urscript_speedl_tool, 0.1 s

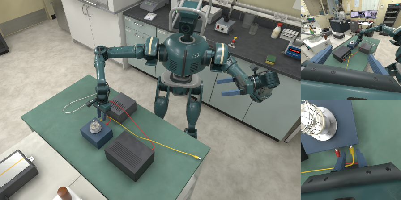R -298 1019 844, -14 97 -19, -79 1 62, 31. L 329 646 716, -97 24 3, 9 27 96, 110. Base. Camera 1085, 0 71 70, 100 -1 0

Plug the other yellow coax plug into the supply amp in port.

speedl(in_tool([-0.043, -0.181, -0.044, 0.08, 0.06, -0.56]), a=5) # right
rq_move(182) # right
speedl(in_tool([0.000, 0.000, 0.000, 0.00, 0.00, 0.00]), a=5) # left
rq_move(0) # left
set_base([0.000, 0.000, 0.00])
